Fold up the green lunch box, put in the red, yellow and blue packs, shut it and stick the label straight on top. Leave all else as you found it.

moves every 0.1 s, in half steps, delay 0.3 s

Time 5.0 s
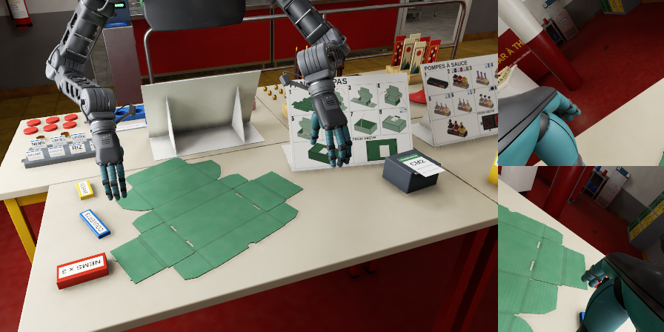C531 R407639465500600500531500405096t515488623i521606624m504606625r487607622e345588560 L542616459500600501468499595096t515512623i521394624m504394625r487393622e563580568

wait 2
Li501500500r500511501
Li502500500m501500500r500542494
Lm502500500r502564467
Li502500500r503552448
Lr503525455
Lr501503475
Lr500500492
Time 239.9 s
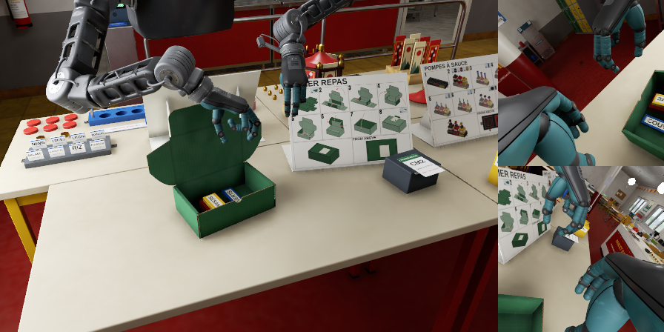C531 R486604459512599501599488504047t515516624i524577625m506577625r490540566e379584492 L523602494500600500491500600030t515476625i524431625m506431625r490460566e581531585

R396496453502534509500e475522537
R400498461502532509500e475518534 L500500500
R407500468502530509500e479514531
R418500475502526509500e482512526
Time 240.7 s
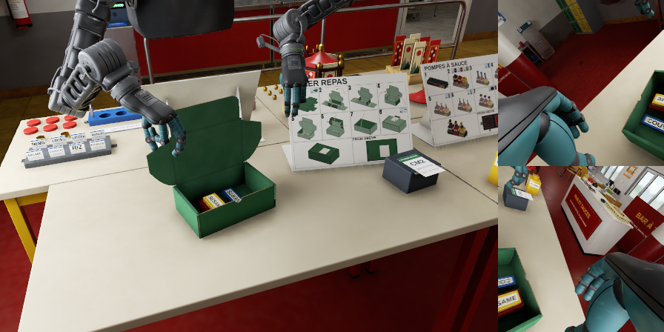C531 R446601440503600500591497459047t515516624i524577625m506577625r490540566e369594507 L523602494500600500491500600030t515476625i524431625m506431625r490460566e581531585

hold
hold
hold
R490512533498500497500t500501500i500499500m500499500 L463474485510486503500t500502499i500498500m500498500
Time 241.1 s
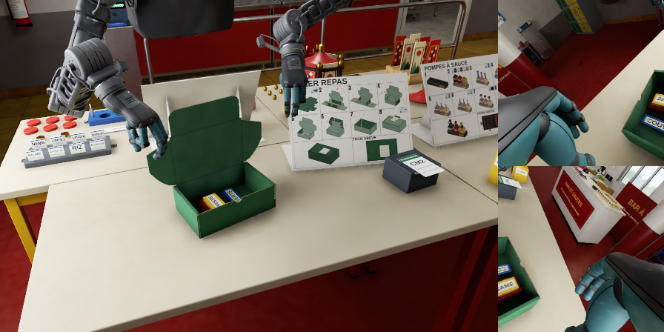C531 R439601439500600500588500452047t515516624i524577625m506577625r490540566e367595509 L523602494500600500491500600030t515476625i524431625m506431625r490460566e581531585

R479524569497500492500t500506499i500497499m500497499 L426448469518472504500e462472398
R471532590497500492500t500503500i500497500m500497500 L398434459522466506500e443462370
R472530589497500492500t500506499i499497499m500497499 L398438465522466506500e435466378
R476530591497500492500t500499500i500501500m500501500 L398446472521470504500e429472391
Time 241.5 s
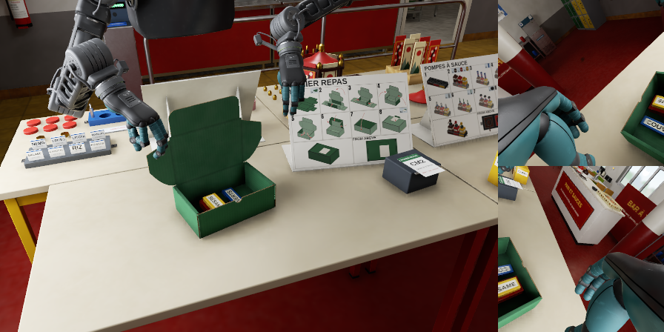C531 R438602443501600499588499452046t515516624i524577625m506577625r490540566e366595511 L519598492499600503486496599032t515477624i524430625m506430625r490460566e580530582

R477528585497500492500t500506500i500498500m500497500r500500499 L393458481519472505500e425478401
R482518556t500498501i500500501m500500501r500500501 L385478494518474507500e423488413
R493506520 L382488504518476507500
Rr500500501 L382500510516478508500
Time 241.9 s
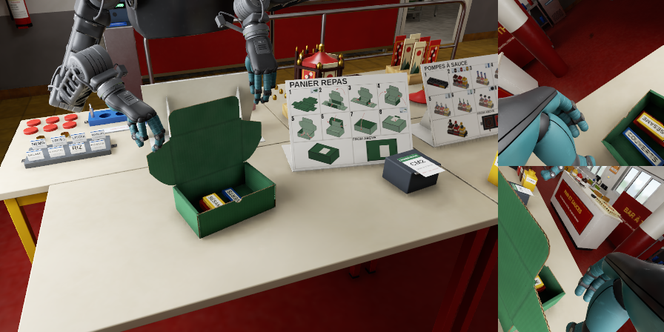C531 R432608461507600496587492452039t515521624i524575625m506575625r490540566e356600531 L498587486493598518464481591034t515478624i524429625m506429625r490460566e568523558

R502500499m500501500 L387504513513480507500
L426506511509488506500
L470502503
hold
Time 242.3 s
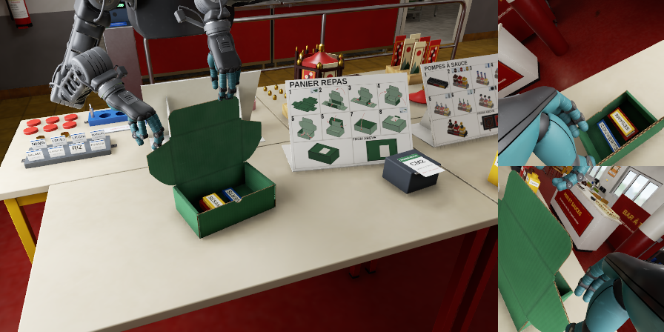C531 R431610465508600496587491452040t515520625i523574626m506574626r490540566e353600540 L474585487484595527451469581034t515478624i524429625m506429625r490460566e551523541

L503500500
hold
hold
hold
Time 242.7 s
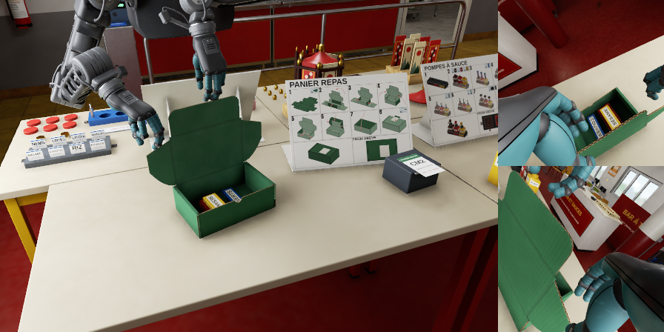C531 R431610466508600496587491452040t515519625i523574626m506574626r490540566e353600540 L468585488481594529448465578034t515478624i524429625m506429625r490460566e545524536

R499500498
hold
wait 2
L500522500t500496500i500504500m500505500
L499544498
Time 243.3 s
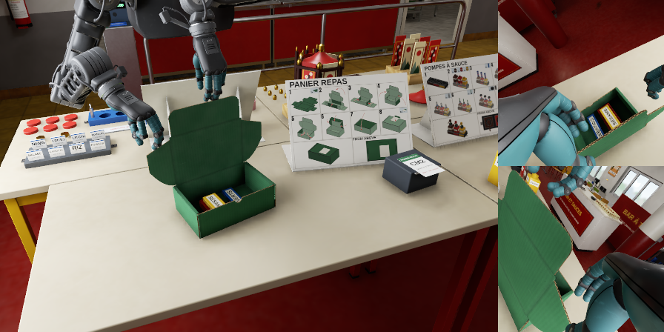C531 R431610465508600496587491452040t515519625i523574626m506574626r490540566e353600540 L468585488481594529449465579034t515478624i524429625m506429625r490460566e545524536

L497556500t500496500i500504500m500505500e495518496
L497552500t500496500i500504500m500505500
R500500500 L500532500i500504500m500505500
L500514500t500497500i500504500m500505500
Lt500497500i500504500m500505500
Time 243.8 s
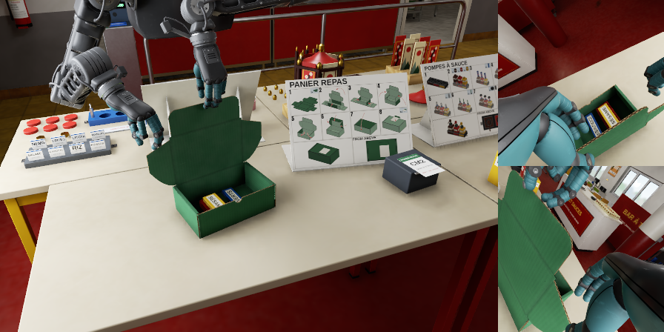C531 R431610465508600496587491452040t515519625i523574626m506574626r490540566e353600540 L467592488481594529449465578026t515474624i524433625m506433625r490460566e544527536

Lt500497500i500504500m500505500
Lt500497500i500504500m500505500
Lt500497500i500505500m500505500
Lt500496500i500505500m500505500
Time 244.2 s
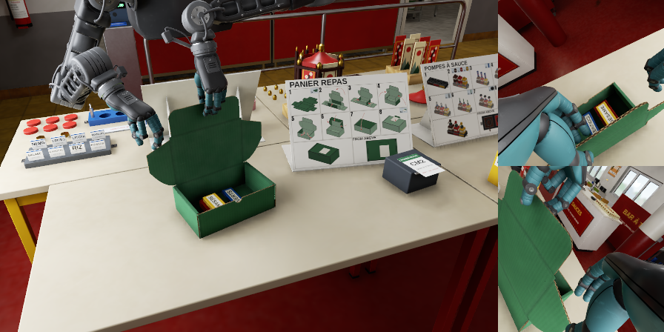C531 R431610465508600496587491452040t515519625i523574626m506574626r490540566e353600540 L467596488481594529449465579018t515471624i524437625m506439625r490460566e544529536

L500500497t500496500i500505500m500505500
L509504483508500504500t500502500i500505500m500504500
L520508467516500511500i500505500
L528514458525500516500t501493498i499503499m500503498
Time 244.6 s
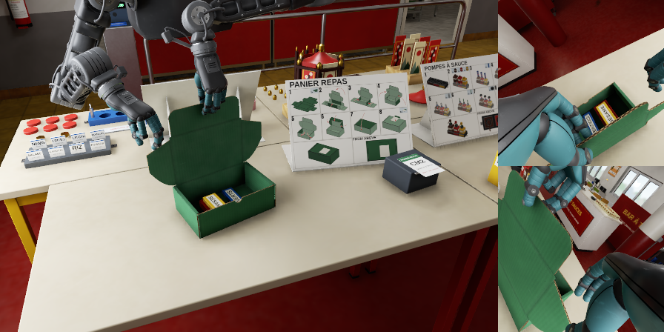C531 R431610465508600496587491452040t515519625i523574626m506574626r490540566e353600540 L467596488481594529449465579008t515467624i524443625m506445626r490460566e544529536

L528520458530500520500t503475492i497509496m499510494r500499498
L524526462534500522500t505462483i496514492m498516490r500500497
L522532466534500522500t505462480i496515491m498517489
L518544471535500523500t505462480i496515492m498518489r500500497
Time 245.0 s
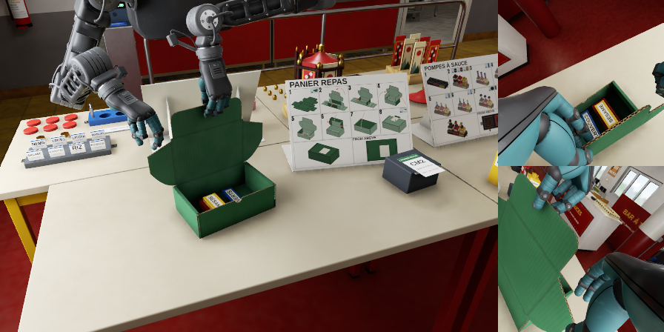C531 R431610465508600496587491452040t515519625i523574626m506574626r490540566e353600540 L470598483476589538451455575004t515468624i524448625m506449625r490460566e544532536

L515556476535500523500t505462479i496513493r500500497
L511568484537500522500m498516490
L505572494536500521500r500500497
L500566500532500519500t506464481i498516492m498517489
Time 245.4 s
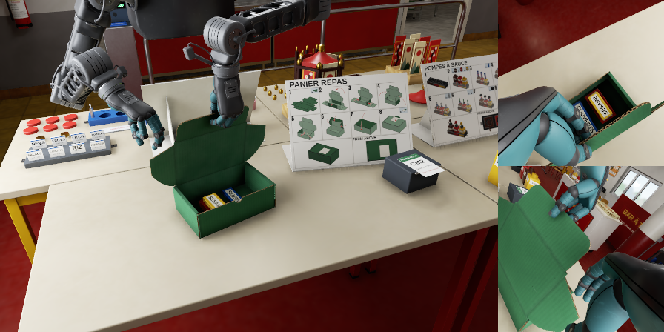C531 R431610465508600496587491452040t515519625i523574626m506574626r490540566e353600540 L475601475463573557460432561000t515464624i524452623m506451623r490460563e540539534

L500556503525500516500t506466482i498518490m498519487r500499497
L498538504514500509500
hold
Lt505465482i496519490r500499498
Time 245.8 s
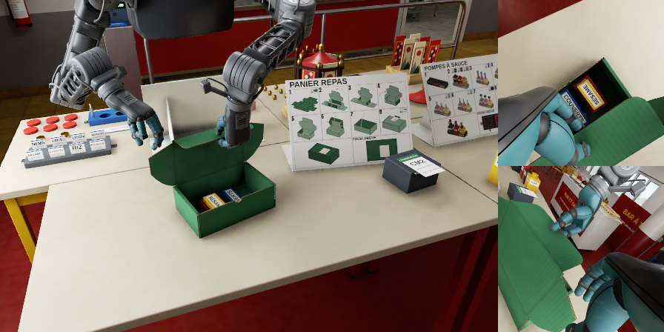C531 R431610465508600496587491452040t515519625i523574626m506574626r490540566e353600540 L477612473453550573472414542000t514461622i521449624m506450625r490460559e528549531

hold
hold
L496504505492500493500t502481493i498510496m499510494
L498496504488500491500t501500500i501500500m500501500r500501501e531484504
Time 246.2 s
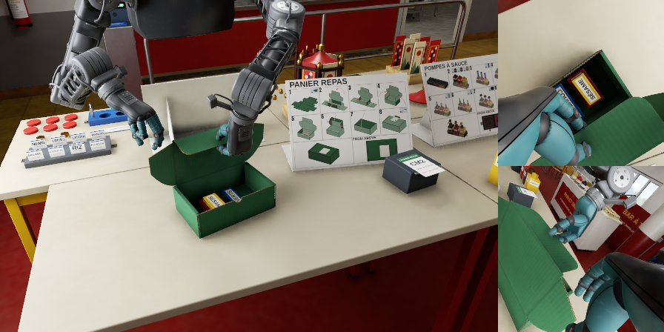C531 R431610465508600496587491452040t515519625i523574626m506574626r490540566e353600540 L477615473450541576477409535000t515462623i523448624m506450625r490458557e522552530

L500490500484500489500t500502500i500498500m500498500
L502486496483502488500t500504500i500496500m500496500
L506482491483502488500t500509500i501489500m500485499r500500503
L509480486484500489500t500519500i501480500m500478499r500501505
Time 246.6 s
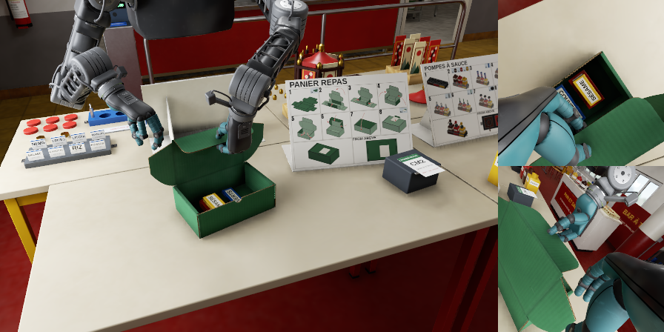C531 R431610465508600496587491452040t515519625i523574626m506574626r490540566e353600540 L477614473451545575475411538001t515464623i523447625m506449626r490458556e524551530

L516478478486500491500t500520500i501483501m500481500r500501506
L524472472484500489500t500516500i500489501r500501506
L535456481472504483500t500509500
L548442501460510478500t500503500r500500503
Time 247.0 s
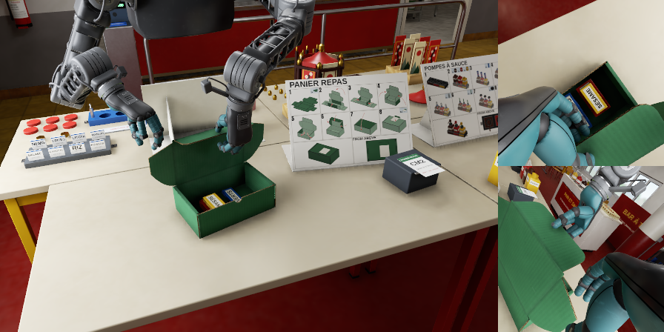C531 R431610465508600496587491452040t515519625i523574626m506574626r490540566e353600540 L478611471455557569469418547032t515479624i524433625m506432625r490460560e529546531

L561454534455516477500t500496500i500499500
L568478559455520481500t500490501e620456572
Re504502502 L569496578457524483500e618468589
L573500585455526481500e610474602
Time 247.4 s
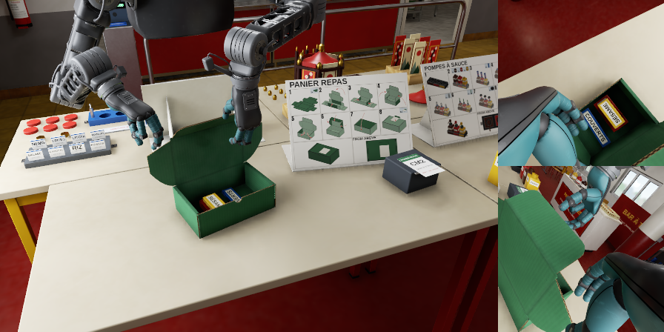C531 R431610465508600496587491452040t515519625i523574626m506574626r490540566e353600540 L487602468467575557462434565050t515491624i524426626m506426625r490460565e538539533

L568502589455526481500t500497500
L561508590457526483500
L535516589459526486500
L508526590463524491500
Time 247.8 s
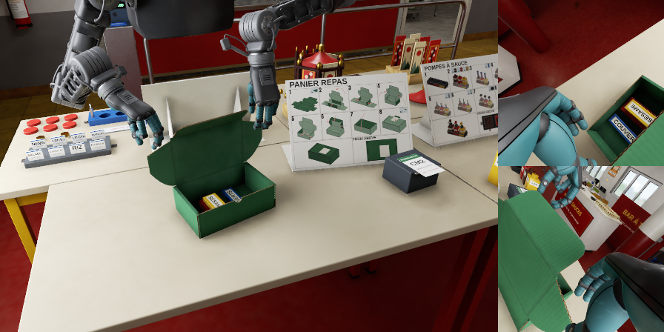C531 R431610465508600496587491452040t515519625i523574626m506574626r490540566e354600540 L503601482486593533468464588041t515482625i524426625m506426625r490460566e562532550

L476538591466524495500
L458544590468522497500e519538558
L463532563479516499500e508530534
L481514527
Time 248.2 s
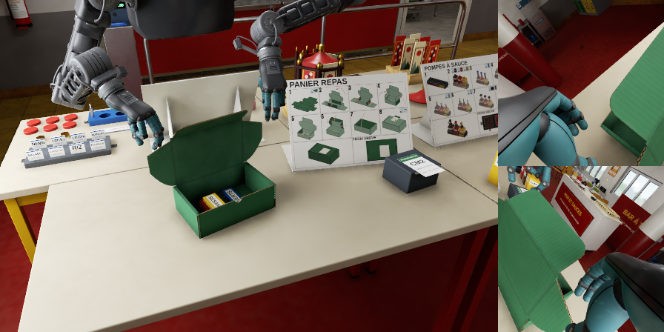C531 R431610465508600496587491452040t515519625i523574626m506574626r490540566e354601540 L509605499498600507482493598040t515481624i524426625m506426625r490460566e576533572

hold
hold
hold
R503520500501500502500t500506500i500494500m500494500 L497518500t500495500i500505500m500505500
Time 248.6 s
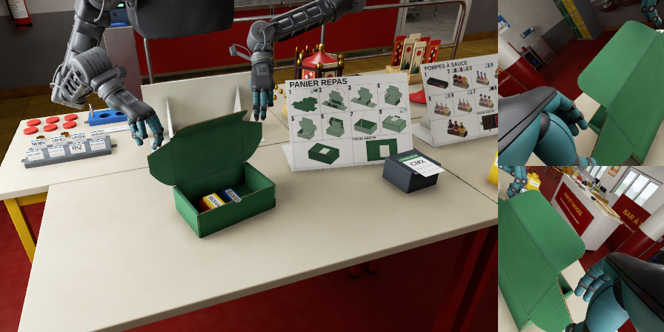C531 R431610465508600496587491452040t515519625i523574626m506574626r490540566e354600540 L503611509499600495491505599040t515481624i524426625m506426625r490460566e579539580

R506538501502500503500 L497538500
R506550501504502502500t500506500i500494500 L494552502t500495500i500505500m500505500
R506546501504502502500t500505500i500494500m500494500 L494548502t500496500i500506500m500505500
R503532500t500505500i500494500m500494500 L496530501t500496500i500505500m500505500
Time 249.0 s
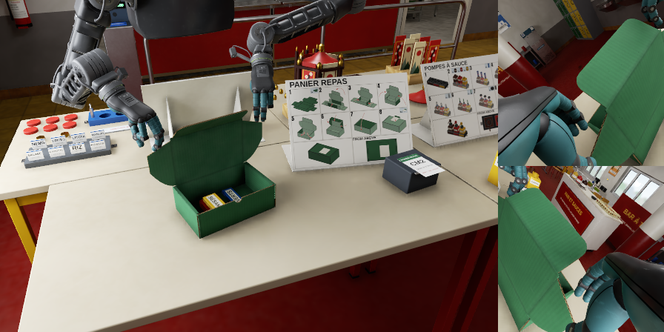C531 R431612465507600496587492452035t515522625i523571626m506572626r490540566e354600540 L503613509499600495491505599036t515479624i524428626m506428625r490460566e578540580

Rt500505500i500494500m500494500 Lt500496500i500506500m500505500
Rt500505500i500494500m500494500 Lt500495500i500506500m500505500
Rt500505500i500494500m500494500 Lt500495500i500506500m500505500
Rt500505500i500493500m500494500 Lt500495500i500506500m500505500
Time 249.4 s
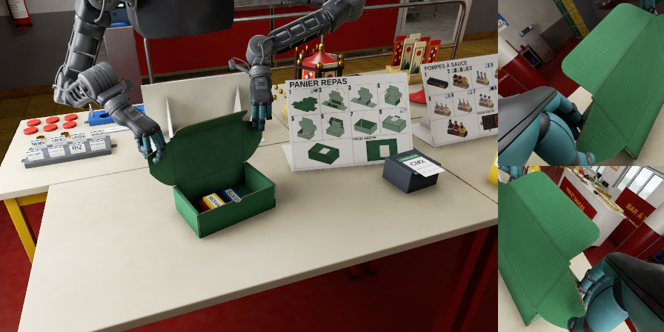C531 R432620466506600499587494451021t515528625i523564626m506564626r490540566e354601542 L502621509499600495491505599024t515474625i524435626m506434625r490460566e577545579

Rt500505500i500493500m500494500 Lt500495500i500506500m500505500
Rt500506499i500498499m500494499 Lt500495500i500506500m500505500
Rt500501500m500494500 Lt500495500i500506500m500505500
Rt501513495i498491496m500495497r500500498 Lt500499500i500503500m500505500
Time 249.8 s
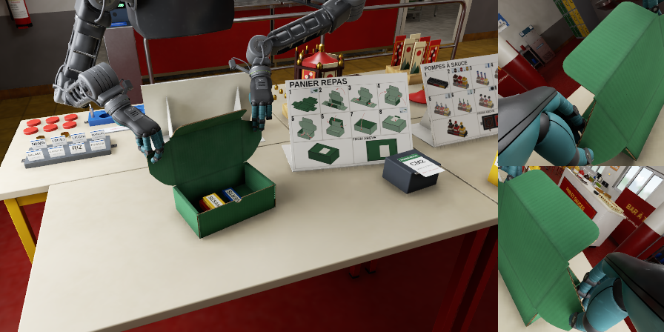C531 R432620466506600498587494451009t515534625i524558626m506557626r490540566e354601543 L502621509499600495491505599012t515468625i524442626m506440625r490460566e577545579

Rt502525489i497483494m499491494r500500497 Li499501499m500505500
Rt503529487i496481493m499490493 Lt500490497i498507497m500502498
Rt503529486i495480492m499490494r500500497 Lt502476491i497512495m500507495r500499498
Rt503530485i495480491m499490494r500500497 Lt504466484i496518492m499511492r500500497
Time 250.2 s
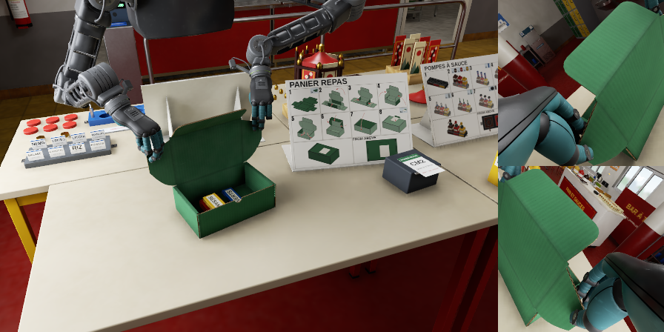C531 R432620466506600498587494451001t516538624i524557626m506550624r490540566e354601543 L502620509499600495491505599006t516467625i525445627m506446626r490460566e577545579

Rt503531484i494480491m499489494 Lt504467483i495520491m499511493
Rt502532484m499490494r500500497 Lt504469484i494520491r500500497
Lr500500497
R501500502500498500500r500501497 L498500501497502500500
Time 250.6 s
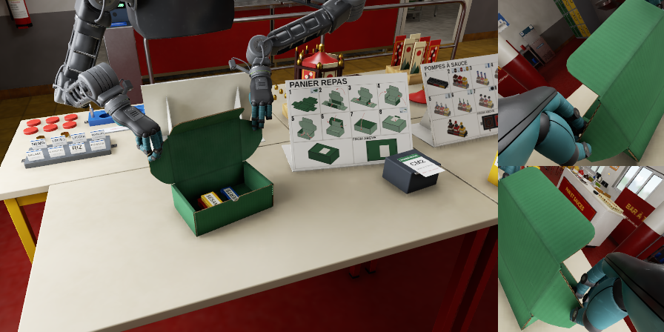C531 R432620466506600498587494450000t517539624i526554626m507549623r490540562e354601543 L502621509499600495491505599000t516461624i526446626m505451622r490460564e577545579

R499500506498494497500 L497500502496508498500r500500497e501494502
R502500506495488496500 L497500500495514496500
R509500498496480498500r500501498 L500500490496520498500
R517500489498472497500 L503500480497528500500t503469484r500499498
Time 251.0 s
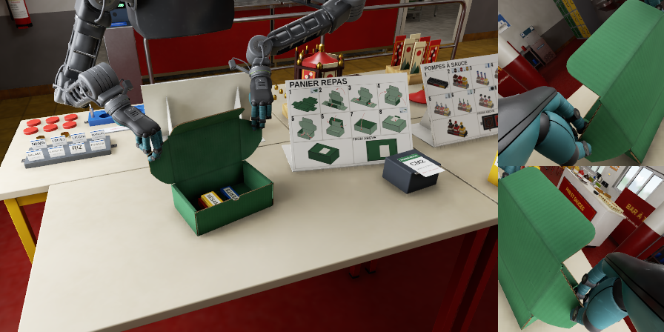C531 R432620466506600498587494451000t517539624i526554626m505549623r490541559e354601543 L502621510499600494491506599000t516461624i525447626m505451622r490460561e577546579

R523500485498460494500e502496453 L503500475493538500500
R526500488497450487500r500501499e505496451 L501500474486548501500
R528500491496442478500t502529486i494483492m500491494e510496450 L498500471478558504500m500511494r500499499
R528502494497438472500t502526488i494485493m500492495e515496451 L495502471474562509500
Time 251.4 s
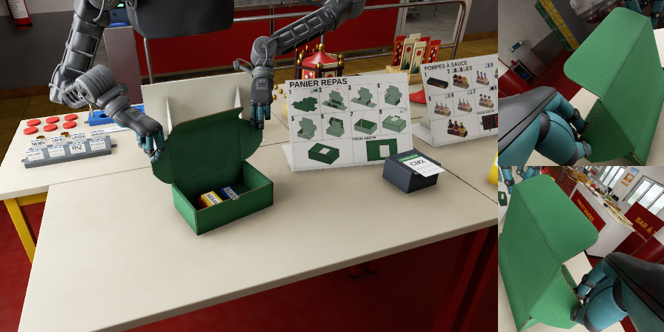C531 R434620465509600497593491465000t516539624i526553626m505549623r490542556e353600540 L502621507499600491507509599000t515461624i525448626m504451622r490459558e578543580

R525502496501446474500t502523490i496487494m499492496 L493502478477554513500
R520502500503456478500t502526488i499486494m497491495 L493502485481544512500r499499499
R516502501504462479500t503529485i499484493m498488493 L492502486484540512500
R518504501505460481500t503531484i496483492m498486492 L491504484485542514500
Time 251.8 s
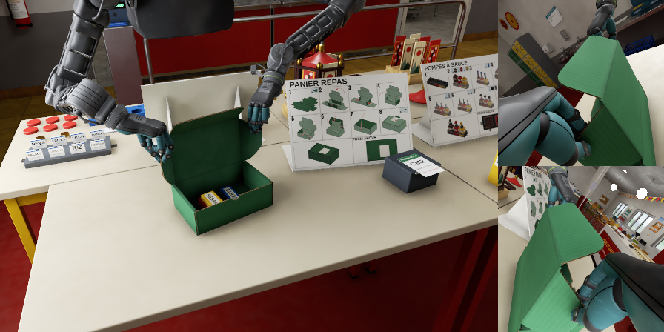C531 R440620463524597501597476504000t516539624i521552625m508550623r490543556e354599530 L501621501489597478544524587000t515461624i525448625m508449623r490458557e580540584

R526506498511450482500m499486491 L487506477486550518500t504470485m496513492
R533510497516444485500 L487510470491554522500
R536514495521452494500t501530485 L488514461501548522500e469498420
R537518489521466504500 L494520462515534519500t505471485m497515490e463502418
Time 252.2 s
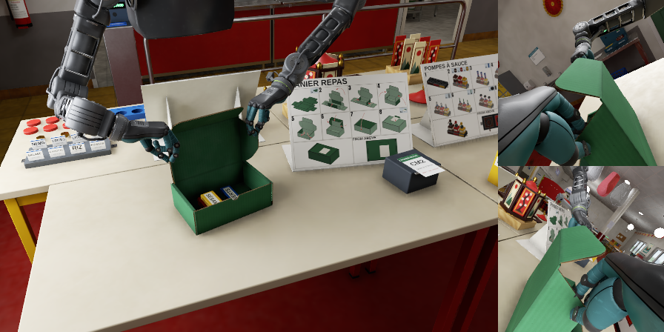C531 R444620463536592512587462530000t517540623i527552626m506551624r490543556e360598522 L499621497474593473564537567000t515461623i525448626m509449624r489457556e580539583

R531524481524482512500 L505526464522520519500e462514431
R527530472528492517500 L513530465527508519500
R520536470529500518500 L519536468527500519500t505471486m499517489
R517538469529506518500 L518540471529494518500
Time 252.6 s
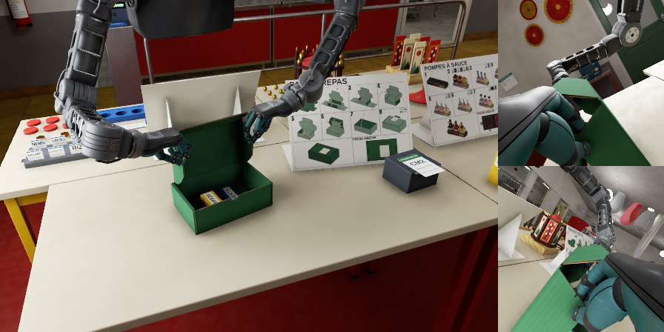C531 R451622462531588535575455549000t517540623i527552625m507552625r490543556e373595507 L497623490456589487575545548000t515460623i525448625m506448624r489457556e574537569

R512540473525512519500 L519542478529488515500
R506536478519512518500m497484490 L516538485524486512500
R502524489510508510500 L508526494513490507500
hold
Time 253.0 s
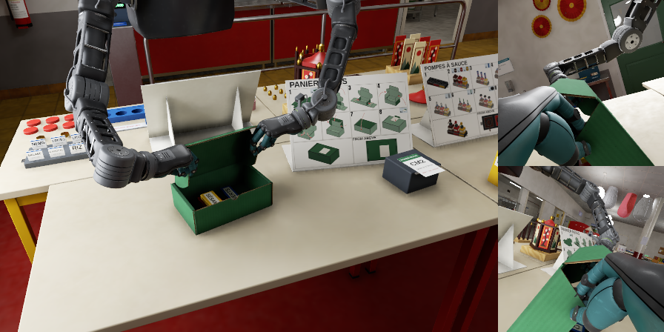C531 R455628456520583553580455539000t517540623i527552625m507552625r490543556e386590497 L501629484445583504570544556000t515461623i525448625m506448624r489457556e567542559

R500506503500502500500
L498506504
Rt500529486m498485491 Lt504474488i495516493m498516489
Rt499523489i493485493m498488492 Lt502488496i497507497m499508496
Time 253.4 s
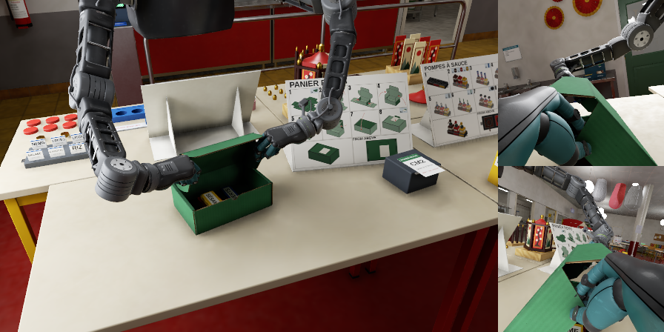C531 R456631454517580558585459533000t518540623i526552625m507552625r490543556e391587493 L503632483441580509565541564000t516461623i525448625m506448624r489457556e564545556

Rt498519492i494487494m499489493 Lt500501500i502500500m500499500
Rt499516494i496489496m500490494 Lt501503500i506498500m500497500
Rt499514495i500490496 Lt500504500i503496500m500496500
Rt499513495i498491496m497491494 Lt499513500i501487499m500486500r500501503
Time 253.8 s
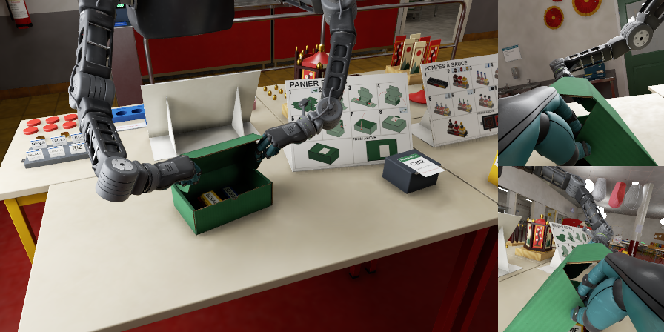C531 R456632454516580558585459533000t516540623i522553625m506553625r490543556e391587493 L503632483441581509566541563000t515461623i520447625m506447625r489457556e564545556

Rt498512496m498490494 Lt499525500i500481499m500479500r501502506
Ri498492497 Lt499526500i500481500r501503507
Rt498511496 Lt500513500i500486500m500490500r500502506
Ri499493497 Lt500500501i498491500r500501504
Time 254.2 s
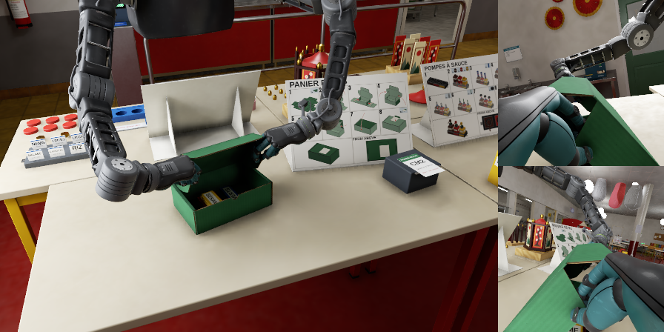C531 R456632454517580558585459533000t516539624i524553625m506553625r490543556e391587493 L502633483441580508565541564016t515470624i525439625m507438625r489458557e564546556

Lt500494501i498494500r500500503
Rt498510496
hold
L515496486498498494500i500501500
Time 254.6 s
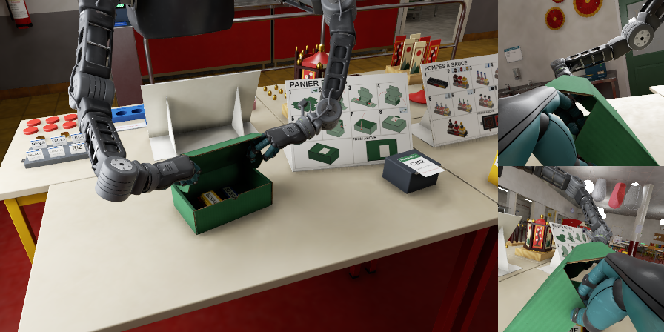C531 R456631454517580557585459533000t516539624i524553625m508553625r490543556e391587493 L502633483441580508565542564048t515486624i524422625m507424625r490460565e564546556

L537490469493496488500i500502500
L553480480482492476500i500503500
L554472514470486467500i501503500
L546464538469480463500
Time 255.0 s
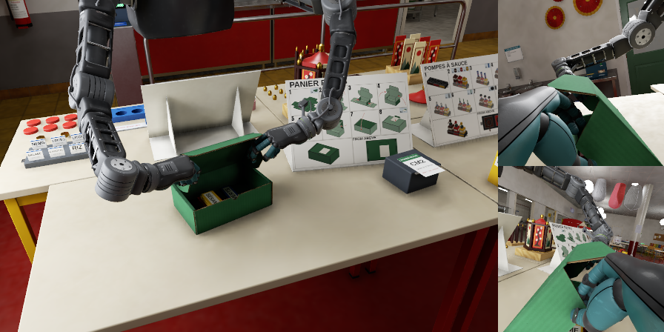C531 R456632454517580557585459533000t516539623i524553625m507552625r490543556e391587493 L504632481443582506565541564046t515483625i523420625m507424625r490460566e564546556

Rt497510497i498494498 L538458539473474465500
L521452527485468471500i500501500
L506448518496460478500
L495440506505454484500
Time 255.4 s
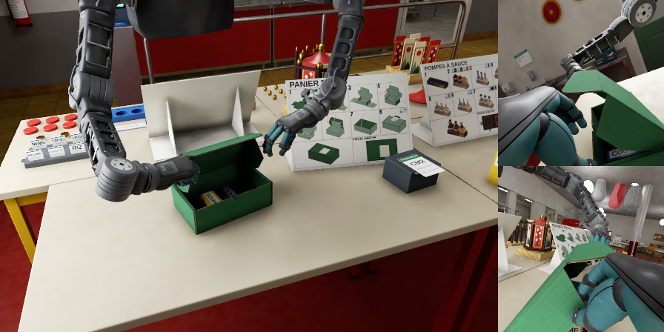C531 R456632454517580558585458533000t517539623i524553625m507552625r490543556e391587493 L515627483462592485567538564044t515483625i524423625m507424625r490460566e573537566

L486438501512448489500
L478440497514444492500
L468446494515444493500
L457456490516444495500
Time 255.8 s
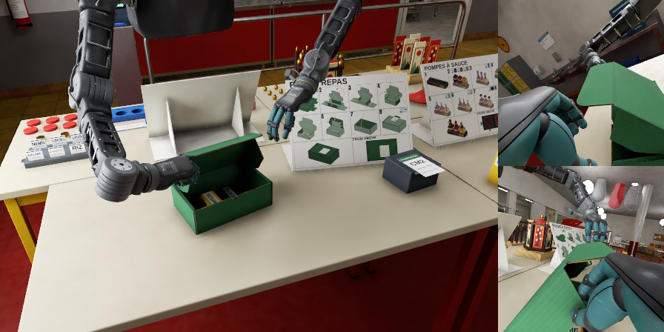C531 R456632454517580558585459533000t516539624i524553625m507552625r490543556e391587493 L517616485482595476551530581044t515483625i524424625m507424625r490460566e579528578

L448462482516444495500
Ri499495498m498490493 L435474477516444498500
L424484473514444499500e429492393
L411494469516444501500e409504383
